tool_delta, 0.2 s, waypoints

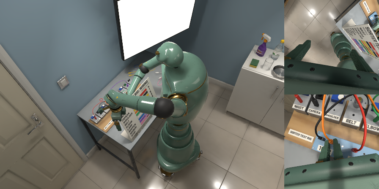R -358 1421 1026, -57 82 6, 9 -1 100, 11. L -222 988 636, 0 100 0, 2 0 100, 110. Base. Camera 1487, -7 77 64, 100 10 0

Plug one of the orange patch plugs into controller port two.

R497500505500500500490 L500500500 B500500500
